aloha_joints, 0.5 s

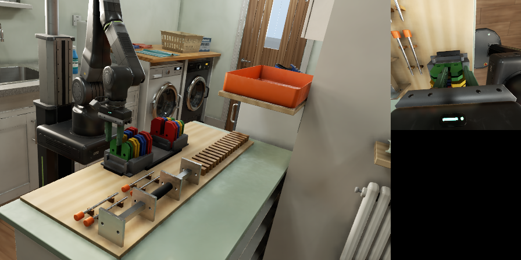R joints 16 18 119 0 43 -106, 324 -141 122, 0 0 -100, -100 0 0, 39. Torso joints 518. Base. Camera 1011 -914 573, -41 84 -35, 87 48 14
[0.276, 0.306, 2.083, 0.007, 0.748, -1.854, 0.35, 0.518, 0.000, 0.000, 0.000]

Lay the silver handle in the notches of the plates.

[0.306, 0.375, 1.872, 0.007, 0.891, -1.883, 0.42, 0.517, 0.000, 0.000, 0.000]
